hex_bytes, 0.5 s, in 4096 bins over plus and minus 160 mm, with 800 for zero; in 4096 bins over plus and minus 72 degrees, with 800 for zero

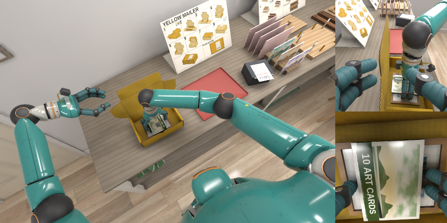R -143 776 352, -1 100 -1, -89 -2 -46, 88, tips 0 -53 146, 12 53 147, -12 52 147. L -300 509 335, 78 42 46, 50 2 -87, 36, tips 0 27 146, 12 -26 147, -12 -26 147. Base. Camera 1609, -9 88 47, 99 11 0

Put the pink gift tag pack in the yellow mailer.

81280165980080080049C800800800800800800800800800800800800800800800B66800800800800800800800800800800800800
